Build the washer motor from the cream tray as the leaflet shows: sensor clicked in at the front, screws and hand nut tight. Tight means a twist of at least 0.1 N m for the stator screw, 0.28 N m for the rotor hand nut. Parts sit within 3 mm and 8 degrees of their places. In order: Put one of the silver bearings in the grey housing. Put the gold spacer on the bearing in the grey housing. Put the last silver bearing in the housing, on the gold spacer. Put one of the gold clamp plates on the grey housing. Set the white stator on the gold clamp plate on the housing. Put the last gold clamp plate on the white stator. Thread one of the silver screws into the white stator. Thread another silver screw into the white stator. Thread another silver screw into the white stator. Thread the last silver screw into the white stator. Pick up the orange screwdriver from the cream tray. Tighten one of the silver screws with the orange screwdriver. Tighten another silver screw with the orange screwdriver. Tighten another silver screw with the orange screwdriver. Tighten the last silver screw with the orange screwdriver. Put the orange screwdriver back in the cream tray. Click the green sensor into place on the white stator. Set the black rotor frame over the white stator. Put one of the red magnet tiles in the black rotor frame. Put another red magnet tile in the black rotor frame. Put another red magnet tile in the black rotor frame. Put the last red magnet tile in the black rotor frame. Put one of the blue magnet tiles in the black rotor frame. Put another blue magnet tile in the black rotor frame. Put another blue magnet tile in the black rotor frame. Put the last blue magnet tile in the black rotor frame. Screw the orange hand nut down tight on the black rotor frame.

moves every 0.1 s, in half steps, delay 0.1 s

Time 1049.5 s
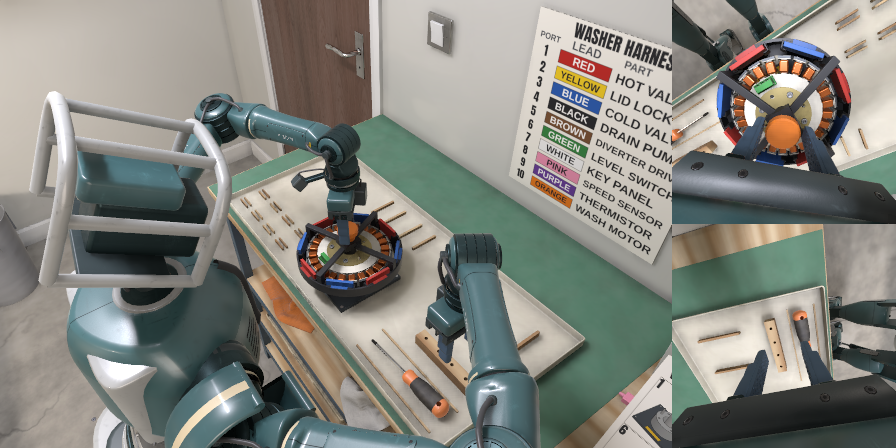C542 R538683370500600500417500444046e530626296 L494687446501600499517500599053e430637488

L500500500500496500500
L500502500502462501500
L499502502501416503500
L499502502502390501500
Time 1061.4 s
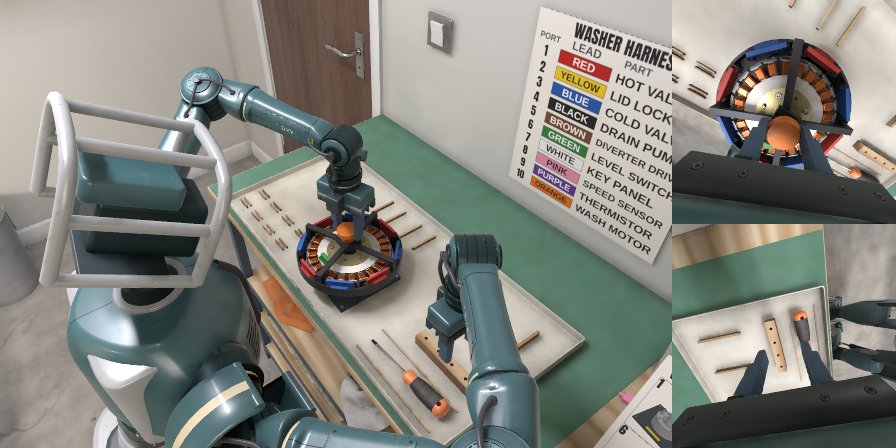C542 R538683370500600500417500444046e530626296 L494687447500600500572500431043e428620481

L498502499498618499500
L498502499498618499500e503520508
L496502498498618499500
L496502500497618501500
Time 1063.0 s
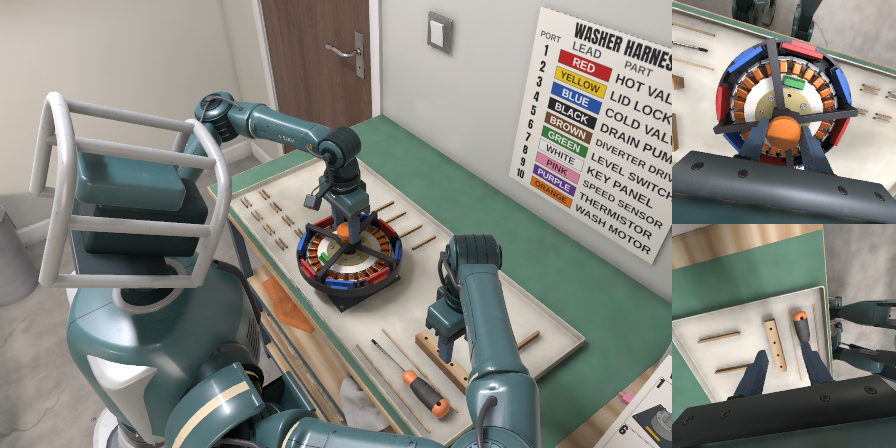C542 R538683370500600500417500444046e530626296 L493687446500600500453500588043e430636487

L498502506497616501500
L498502504497586501500
L498502504499542502500
hold
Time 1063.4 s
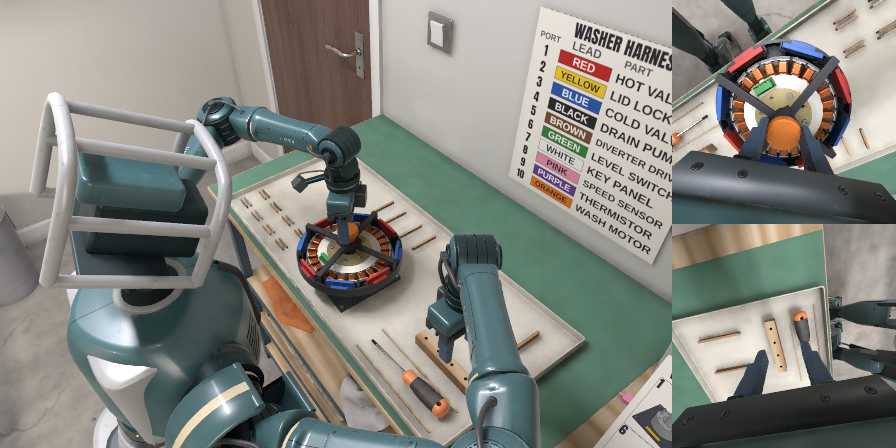C542 R538683370500600500417500444046e530626296 L493687446500600500522500598043e431639488

hold
L500500500500500500500
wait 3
L500500500500500500511
hold
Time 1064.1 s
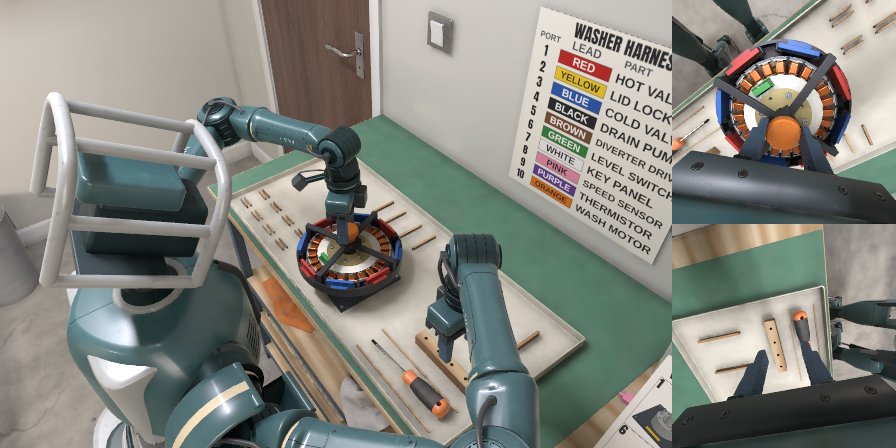C542 R538683370500600500417500444046e530626296 L493687446500600500524500597043e431639488

hold
hold
L500500500500494500500
L499502502499456502500
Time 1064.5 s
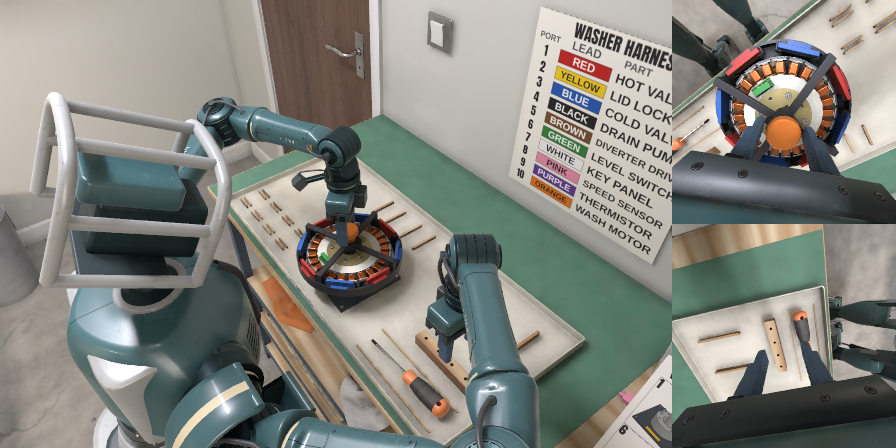C542 R538683370500600500417500444046e530626296 L493687446500600500523500597054e431639488

L499502502499410502500
L500502500500386500500
L500500500500382500500e497482497
L500500500500382500500
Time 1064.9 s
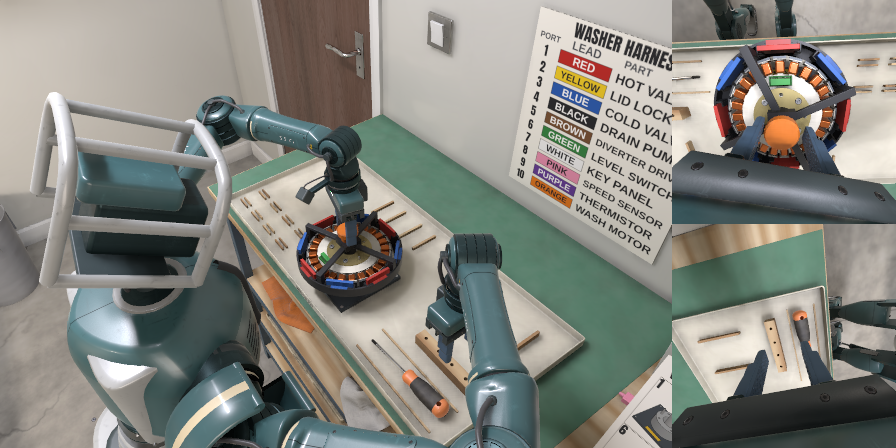C542 R538683370500600500417500444046e530626296 L493688446500600500460500592054e431639488

L500498500502384501500
L500500500502384501500
L502500501500382500500e495480496
L500500500500382500500
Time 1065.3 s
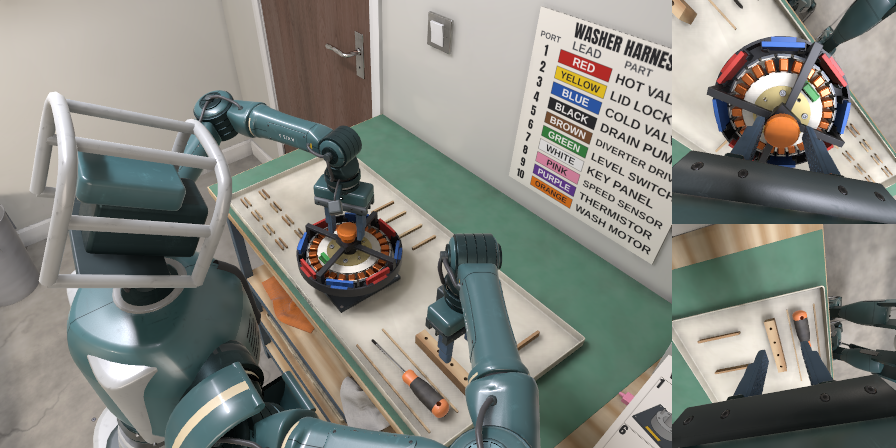C542 R538683370500600500417500444046e530626296 L493688447500600500405500530054e430635487

L500500500500382500500
L500500500500382500500
L500500500500382500500
L500498500499382502500e499480493
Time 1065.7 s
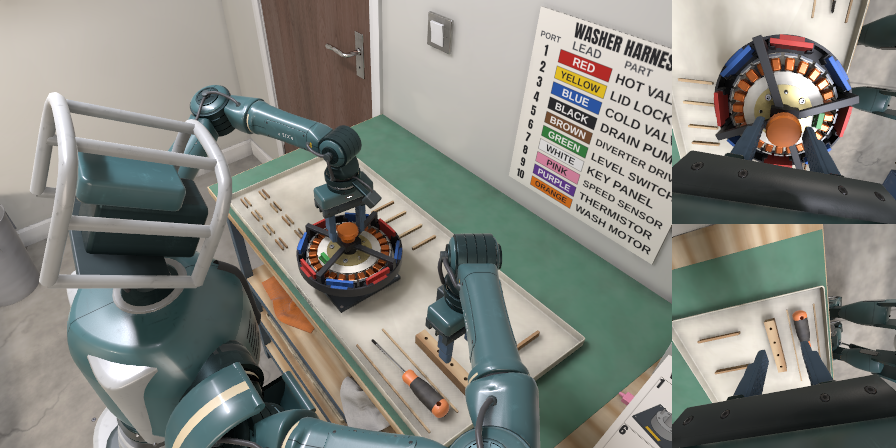C542 R538683370500600500417500444046e530626296 L493688447500600499416500446054e429632486

L500500500501382503500
L502500501502382501500
L500500500502382501500e496480494
L500500500500384500500
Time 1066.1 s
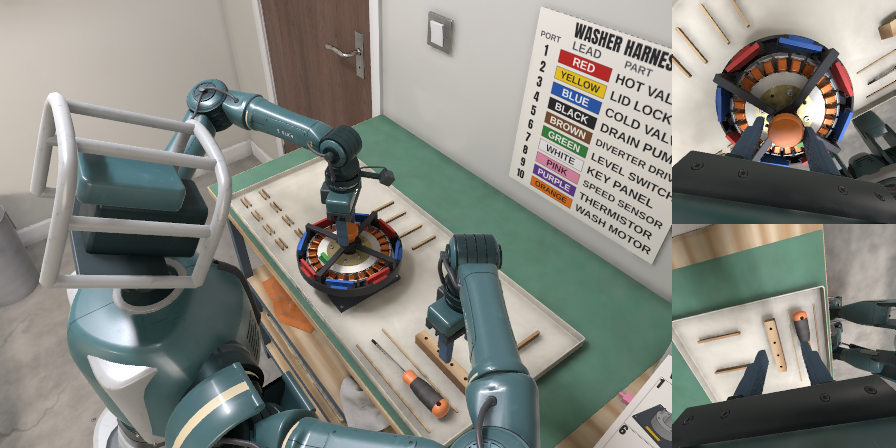C542 R538683370500600500417500444046e530626296 L493688447499600499486499401054e429628485

L500500500500384500500
L500500500500382500500e496476490
L500498500502382501500
L499498497501382503500
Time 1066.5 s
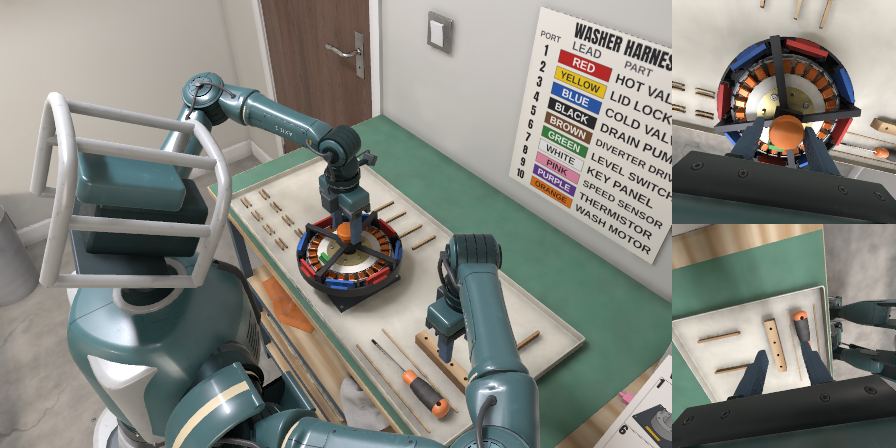C542 R538683370500600500417500444046e530626296 L493688447500600499567499425054e428624484

L500500500499384502500
L500500500500382500500e497472486
L500500500502382501500
L501498498502382501500
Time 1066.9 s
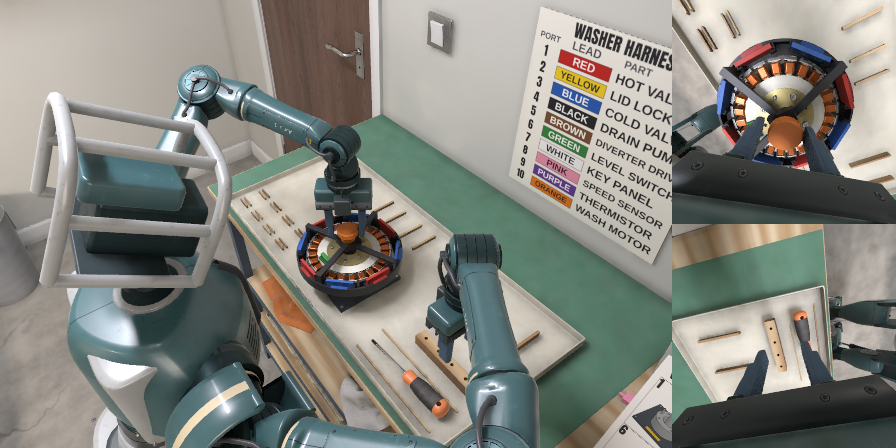C542 R538683370500600500417500444046e530626296 L493688447500600499600500502054e428618481

L500500500500388500500
L500500500500426500500
L500500500499472502500
hold
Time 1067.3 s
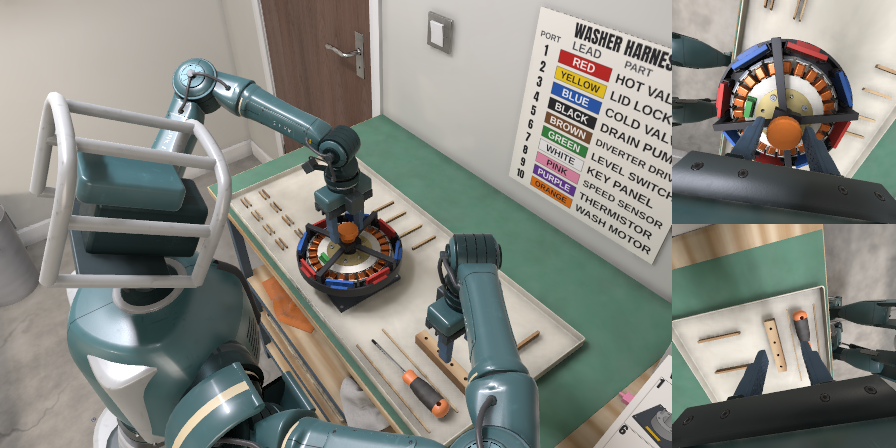C542 R538683370500600500417500444046e530626296 L493688447500600500578500562054e427614478

L500500500500500500500
hold
hold
L499500502500500500460
L499500502500500500460
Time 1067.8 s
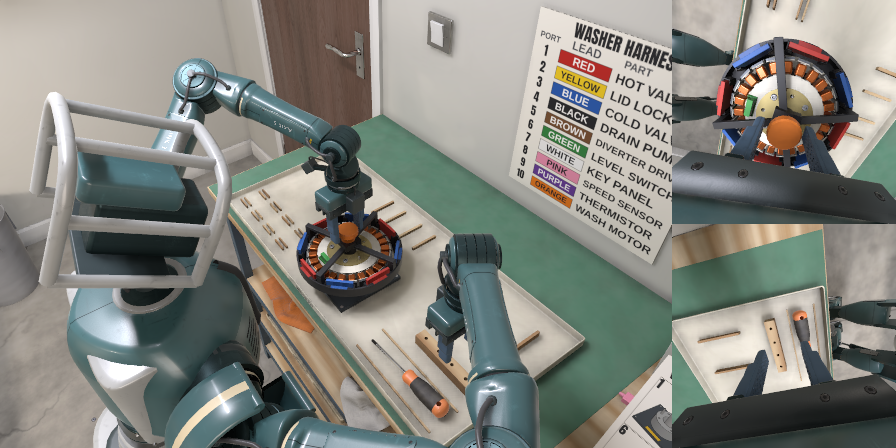C542 R538683370500600500417500444046e530626296 L493688447500600500578501563054e428613478

L500500500500500500460
L500500500500500500460
L501500498500506500490
L500500500500544500490
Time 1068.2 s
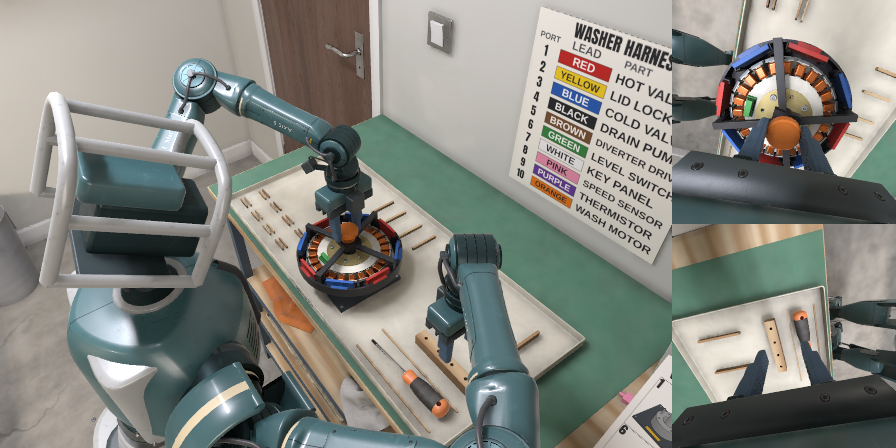C542 R538683370500600500417500444046e530626296 L493688447500600500578501563042e427613478

L500500500500590500490e502516510
L500500500500614500500
L498500499500620500500
L498500499500620500500
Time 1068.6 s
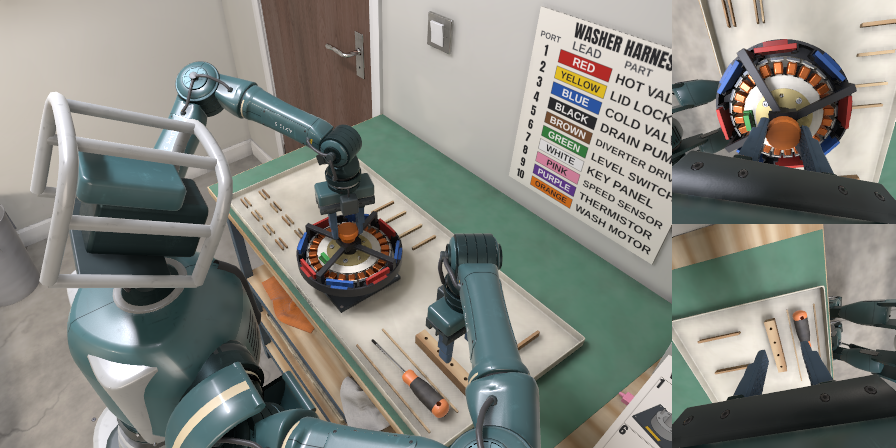C542 R538683370500600500417500444046e530626296 L494688447499600500599501513042e428617480

L498500499500622500500
L496502498500622500500e502520510
L496502498500620500500
L494502498500620500500
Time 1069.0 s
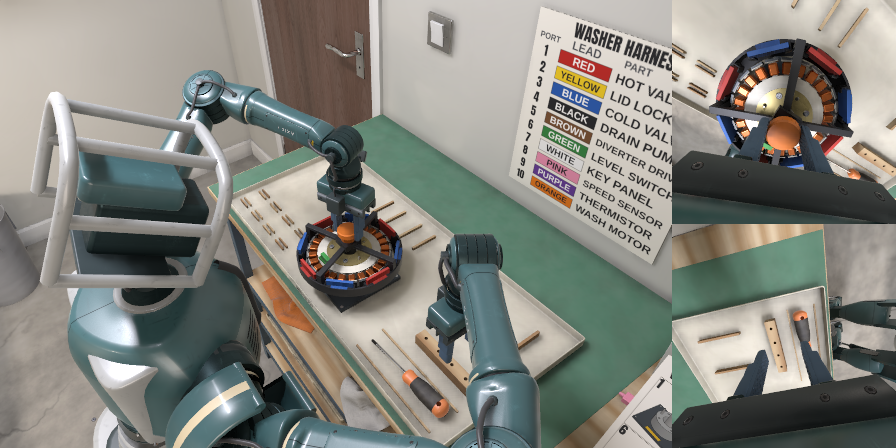C542 R538683370500600500417500444046e530626296 L494688447500600500573501432042e429622482

L494502499500620500500
L494502499500620500500
L493502501500620500500e496518509
L493502501500620500500
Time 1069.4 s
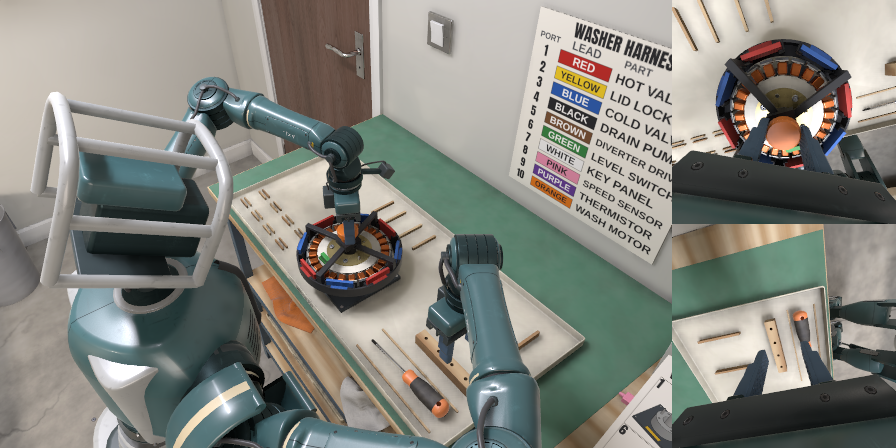C542 R538683370500600500417500444046e530626296 L495688446500600501494501400042e430627484

L492502503500616500500
L494502504500576500500
L493502506500530500500
hold
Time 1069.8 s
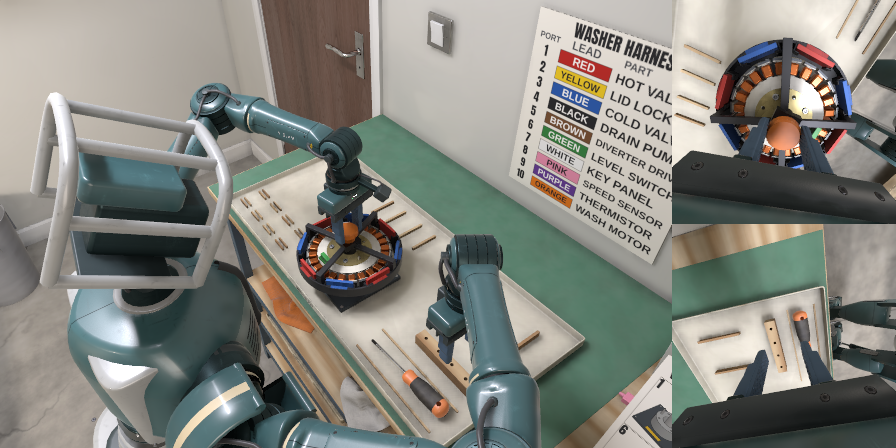C542 R538683370500600500417500444046e530626296 L494688446501600500427501431042e430631486

hold
L493502506502510501500
L493502506502516501500
L493502506502514501500
